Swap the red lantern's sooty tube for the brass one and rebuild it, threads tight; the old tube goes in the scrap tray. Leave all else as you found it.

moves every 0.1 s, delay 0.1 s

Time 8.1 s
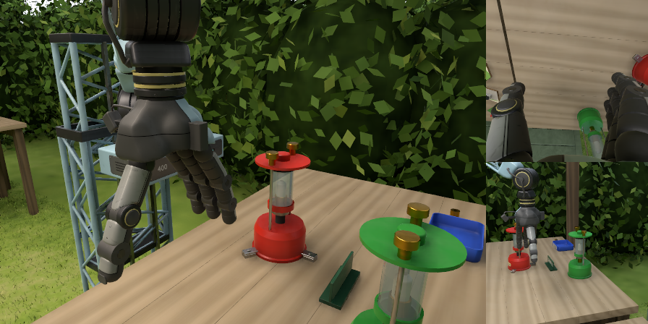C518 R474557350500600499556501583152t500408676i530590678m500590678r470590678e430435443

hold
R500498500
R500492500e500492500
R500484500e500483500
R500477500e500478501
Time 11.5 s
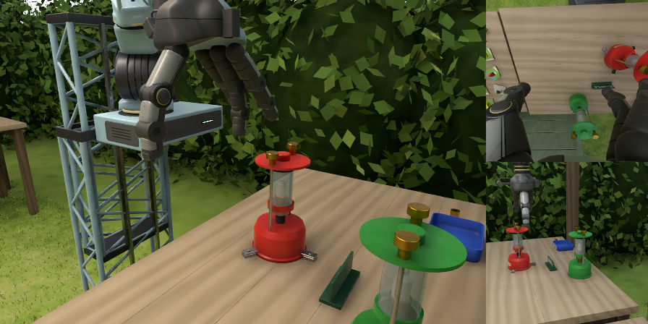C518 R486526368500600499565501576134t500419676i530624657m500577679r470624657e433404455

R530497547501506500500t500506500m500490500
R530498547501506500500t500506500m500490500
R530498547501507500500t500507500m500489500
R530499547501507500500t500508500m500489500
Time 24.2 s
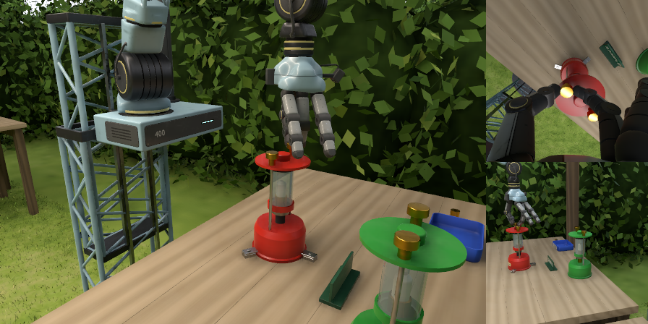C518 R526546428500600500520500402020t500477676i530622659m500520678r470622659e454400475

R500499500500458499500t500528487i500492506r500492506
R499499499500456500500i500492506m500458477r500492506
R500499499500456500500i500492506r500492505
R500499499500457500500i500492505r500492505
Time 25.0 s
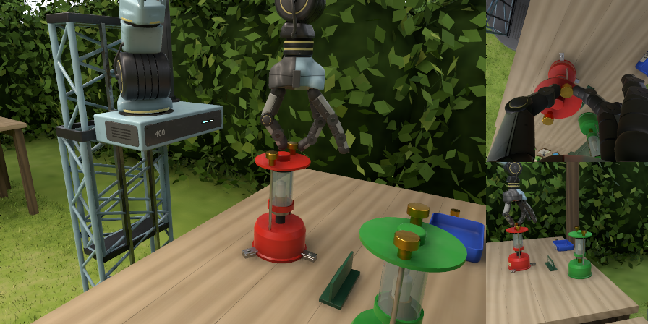C518 R526547429500600500600500493018t500477675i530604672m500519678r470602673e450400469

R500499499500457500500i500499500
R501499498500456500500
R501498499500455500500i500498501
R501498499500455499500
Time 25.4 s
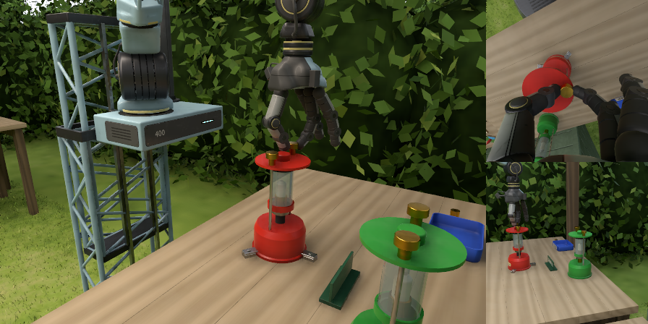C518 R526547429500600500587500549018t500478675i530602673m500519678r470595676e447401465

R501498499500455499500
R501498499500454500500
R501498499500454500500
R501498499500455500500e489506482
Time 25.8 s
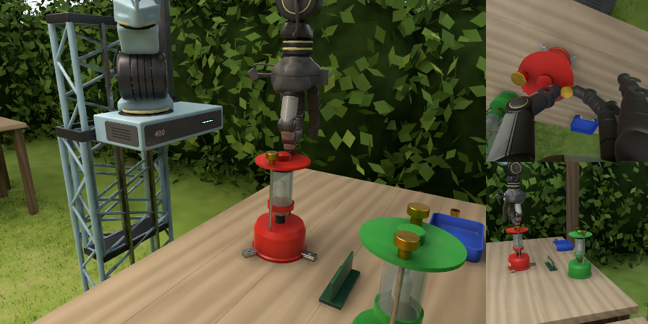C518 R526546429500600500535500594018t500478675i530599675m500519678r470595676e443403460

R501498499500454499500
R501498499500453499500t500525489i500499500m500462480
R501498500500452500500t500511496m500481493
R501498500500452500500t500499500i500501500m500499500
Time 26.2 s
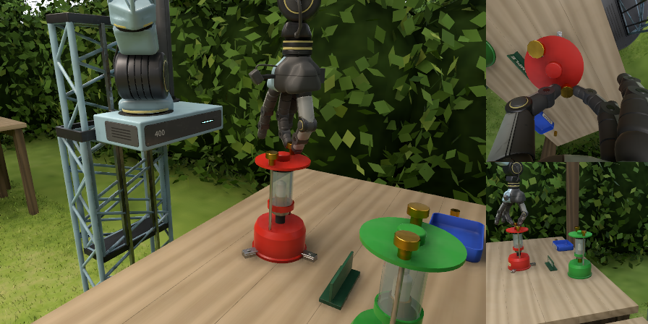C518 R526546429500600500466500594018t500478675i530599675m500519678r470595676e438405452

R501498500500465500500i500501500m500500499
R501499500500485500500t500499500m500500499
hold
Rt500498500i500501499m500501500r500502499
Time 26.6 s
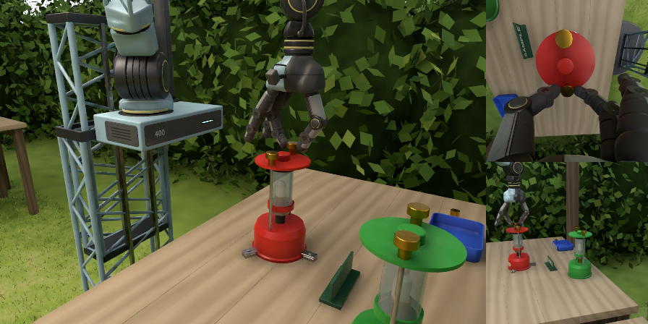C518 R526546428499600500424499566023t500476676i530599675m500523678r470595676e435409445

Rt500494500i500506497m500505500r500507497
Rt500494500i500514491m500506499r500518490
Rt500496500i500515491r500520488
R500499500500501500500i500513491m500502500r500518488
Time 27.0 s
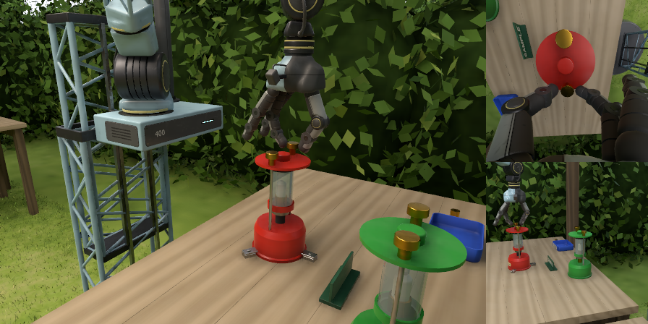C518 R526546428499600500425499566033t500471676i530609669m500527678r470607670e435409445

R500497500500517500500i500512490r500512491
R500495500500537500500i500508493r500508494
R500495501500547500500i500505496
R500498501500549500500r500502498
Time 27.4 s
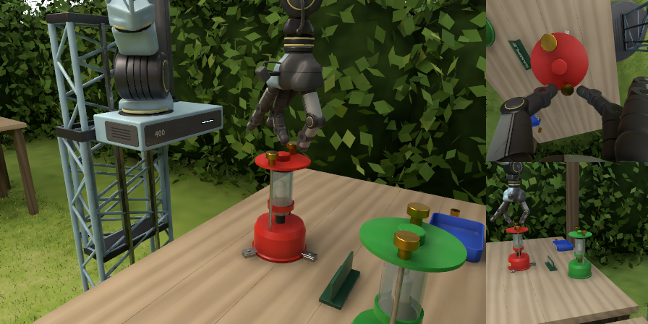C518 R526545428500600500454500589035t500470676i530619662m500528678r470624658e436406450

R500500500500547500500i500505496
R500500500500546500500
R500500500500545501500r500501499
R500500500500545501500i500501499
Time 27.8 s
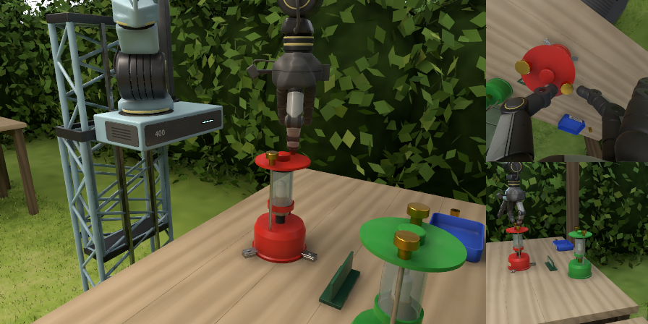C518 R526544429500600501524499597035t500470676i530623658m500528678r470624657e441403459

R500500499499545501500i500502498
R500500500499544500500
R500499501500543500500
R500500500500543500500i500503497e504499507
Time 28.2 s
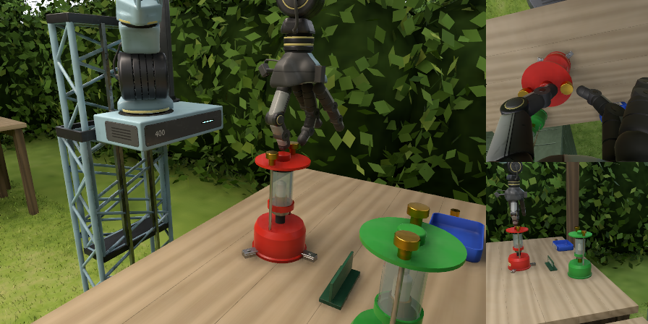C518 R526545428500600500575500566035t500470676i530623659m500528678r470624657e445401465

R500500500500543500500
R499500500500543501500
R500500500500544501500
R501500500500544500500
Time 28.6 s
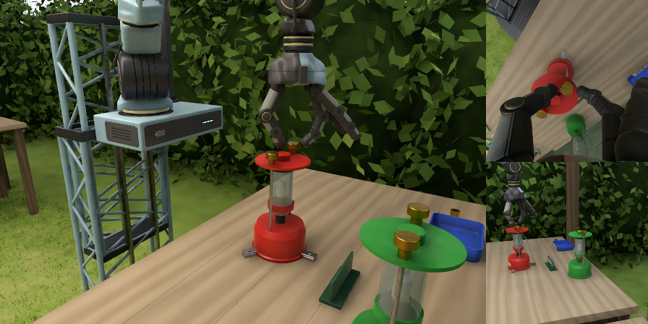C518 R526544429500600500600500498035t500470676i530622659m500528678r470624657e448400468

R500500500500543500500
R499500500499543500500
R500502500499542501500
R500503500500542500500t500501500i500502498
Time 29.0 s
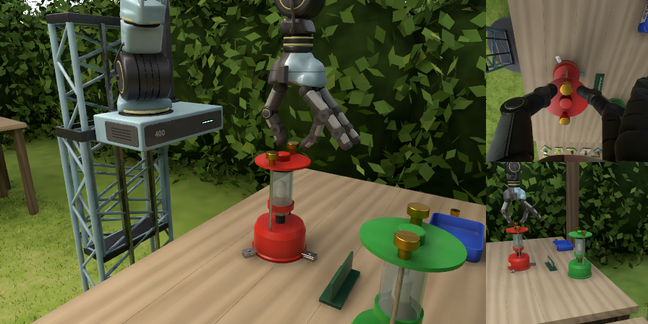C518 R526545428500600500582500443035t500470676i530622659m500528678r470625657e450400472

R500503500500541500500t500504500m500496500
R500503500500541500500t500505500m500495500
R500503500500535500500t500505500m500495500
R500501500500519500500t500505500m500495500
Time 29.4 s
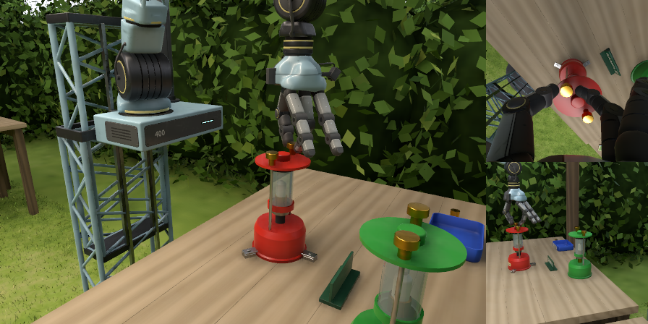C518 R526546428500600500525500403028t500474676i530621660m500525678r470624657e453400474

Rt500502500m500495500
Rt500499500m500495500
Rt500504499m500496499
R500500500500493500500t500515495i500500499m500480492r500495504
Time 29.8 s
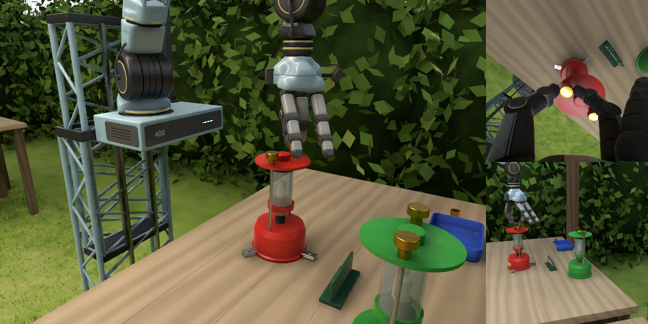C518 R526546428501600500515500401023t500475676i530621660m500521678r470624657e454400475

R500500501500476500500t500526489i500497503m500466482r500493506e496501493
R500500500500461500500t500529486i500494505m500459477r500492506
R500500499500456500500i500493505r500492506
R500499500500456500500t500529486i500493505m500459477r500492506
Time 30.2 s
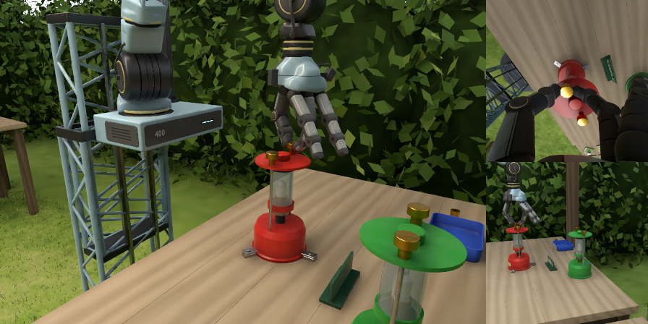C518 R526546428500600500553500415018t500478675i530616664m500519677r470617663e452400473

R500499499500456500500t500528487i500494504r500492505
R500499499501457500500i500493504r500492505
R500499499501457500500i500493504r500492505
R500499499500456499500i500493504r500492505
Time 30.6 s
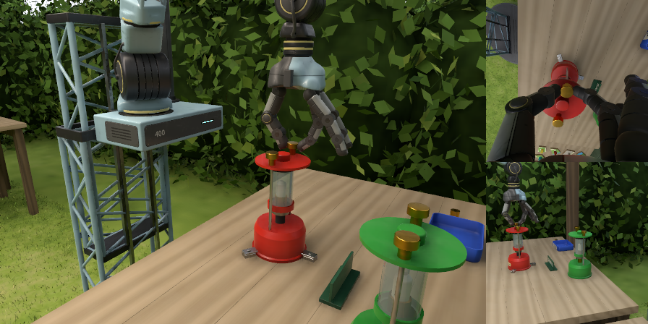C518 R526546429500600500591500459018t500478675i530609669m500519677r470608669e450400470

R500499499500456499500i500493504r500492504
R501499499500457500500i500494503r500491504e493502488
R501499499500457500500
R500499499500456500500i500497501r500496502
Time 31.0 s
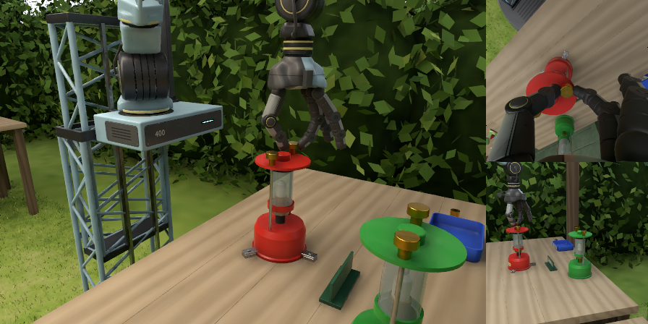C518 R526546429500600500597500524018t500478675i530600674m500519677r470598674e448401466

R501499499500455500500i500497501
R501499499501455500500
R501499499501454500500
R501499499500454499500i500498501
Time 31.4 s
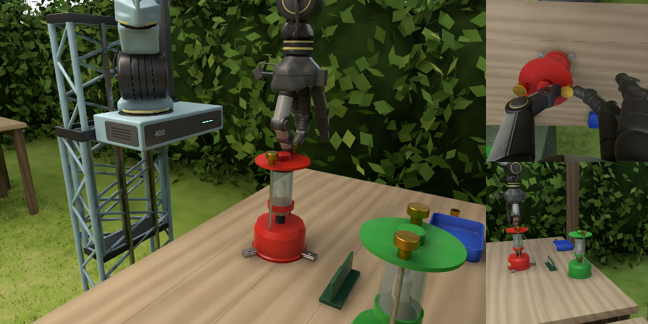C518 R526546429500600501553500585018t500478675i530596676m500519677r470595676e445402461

R501499500500453499500e488505484
R501499499500452499500
R501499499500452500500
R501498500500452500500t500519493m500471487
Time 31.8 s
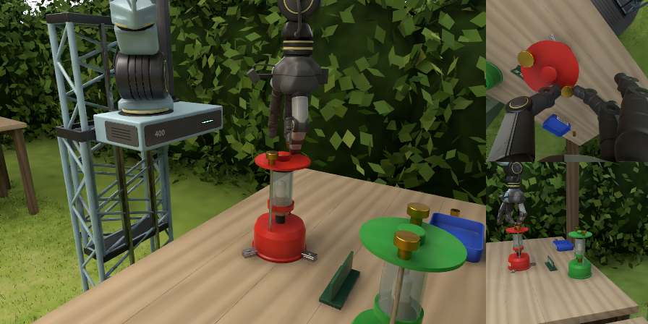C518 R526546428500600500483500599018t500478675i530594677m500520678r470594676e440405454

R501498500500451500500t500504499m500493498
R500499500500457499500t500499500m500499500
R500499500500476499500m500500499
R500499500500493500500t500499499m500500499
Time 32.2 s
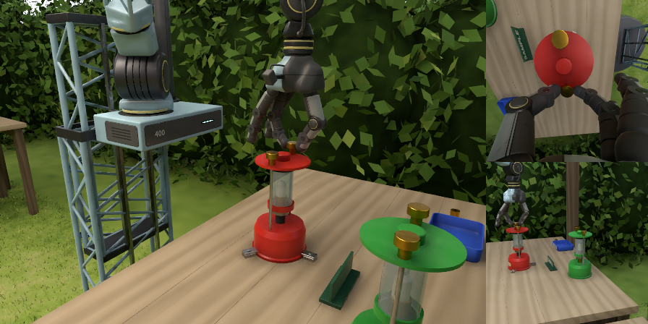C518 R526546428500600500426500567022t500476676i530594677m500522678r470594676e435408446

hold
Rt500497500m500502500
R500500500t500493500i500513493m500506500r500513494
Rt500494501i500519489m500506500r500517491
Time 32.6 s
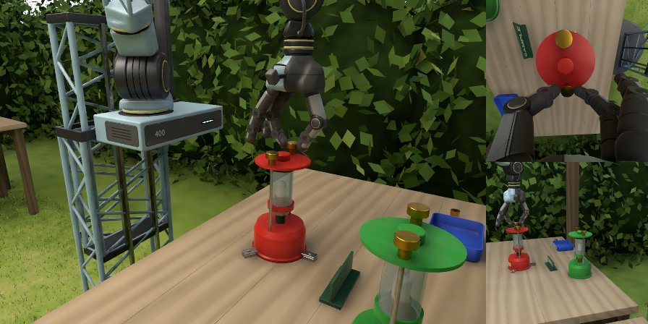C518 R526546428500600500425500566025t500475675i530594677m500523678r470594676e434409445

Ri500520488m500504500r500517490
R500499500500506500500t500499500i500517488m500501500r500516489
R500496500500525500500i500511492r500513490
R500494500500542500500i500508494r500509492
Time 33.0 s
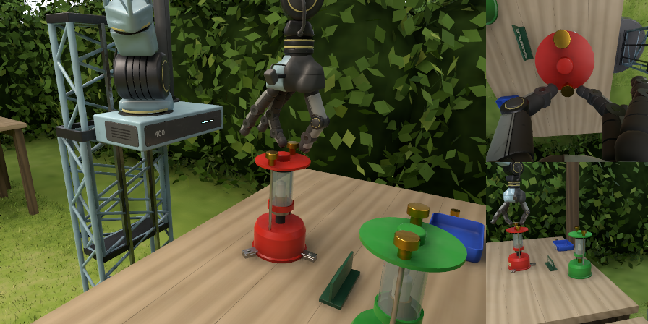C518 R526546428500600500431500572035t500470676i530618662m500528678r470617663e435409445

R500496501500548500500r500505496
R500499500500548500500i500502498e510493519
R500500500500547501500r500501499
R500500500500546501500i500501499
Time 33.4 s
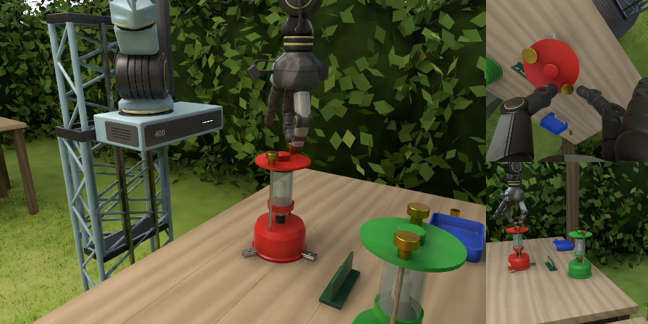C518 R526544428500600500496500600035t500470676i530623658m500528678r470625657e439404455

R500500501500545500500i500504497r500501499
R500500500500545500500r500505496
R500500500500545501500i500501498r500505496
R500500500500545501500r500502498
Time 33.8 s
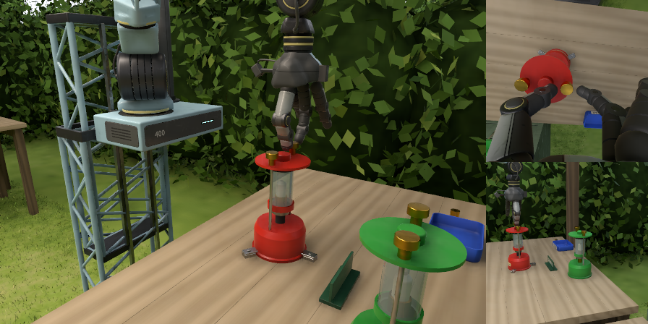C518 R526544428500600501561499579035t500470676i530625657m500528678r470624657e443402462

R500500500499545500500
R499500500499544500500i500501500
R500500500500543500500i500500501r500502498
R500500499500543501500i500500501
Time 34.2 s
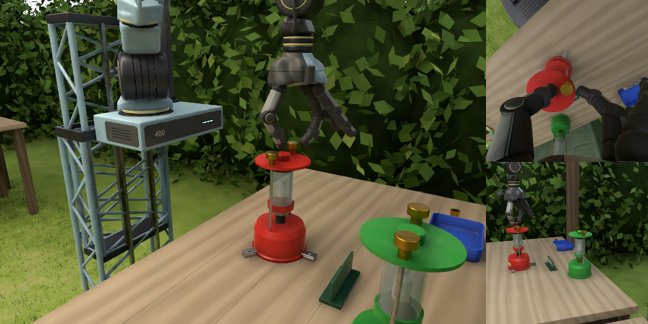C518 R526545428501600500597499522035t500470676i530626656m500528678r470623659e447401467

R500500500500543501500e504499505
R500500501500543500500
R500500500500544500500i500501499
R500501500500543500500
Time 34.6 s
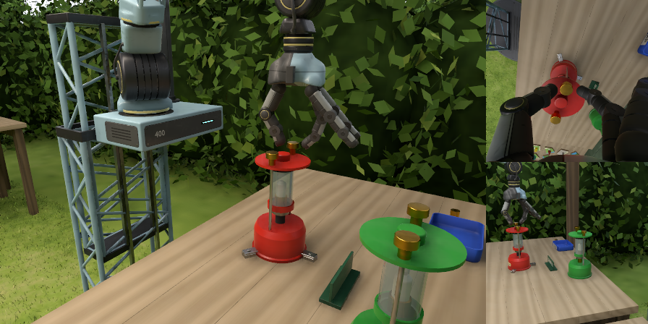C518 R526545428501600500590500457035t500470676i530623658m500528678r470623659e449400470

R500502500499542501500
R500503500499542501500t500502500m500498500r500502498
R500503500500541500500t500504500m500495500
R500503500500540500500t500504500
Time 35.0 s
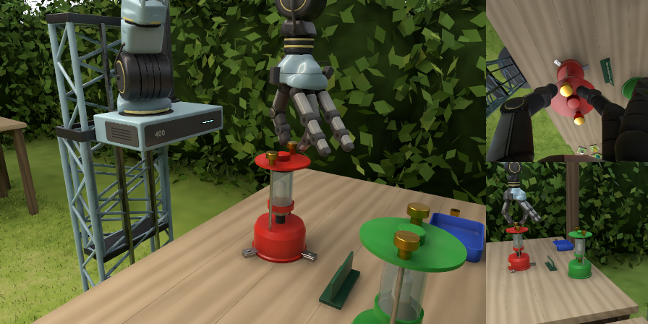C518 R526546428500600500546500411033t500471676i530623658m500527678r470623659e452400473

R500502500500527500500t500504500m500495500
R500501500500510500500t500504500m500495500
Rt500504500m500495500
Rt500499500m500495500
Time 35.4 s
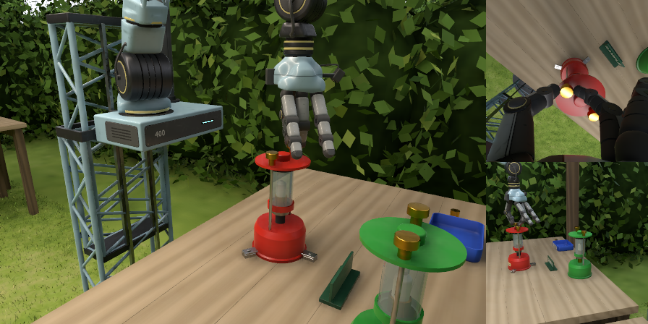C518 R526546428500600500515500401023t500475676i530623658m500522678r470622659e453400474

R500500500499499500500t500508497i500500499m500488495r500501499
R500500500500485500500t500519493i500497503m500472487r500498502
R500500500500467500500t500529487i500494505m500460477r500494505
R500499500500458500500i500493506m500460477r500492506e493500492
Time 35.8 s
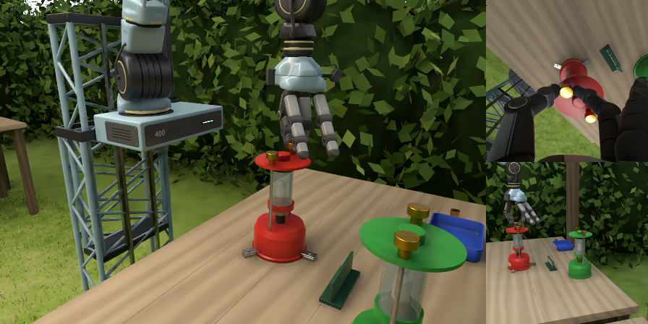C518 R526546428500600500531500405019t500477675i530620661m500519677r470620661e453400474

R499499500500456500500t500529487i500492506m500460478r500492506
R499499500501456499500t500528487i500493505r500495504
R500499500501457499500i500495503r500498501
R500499499500457500500
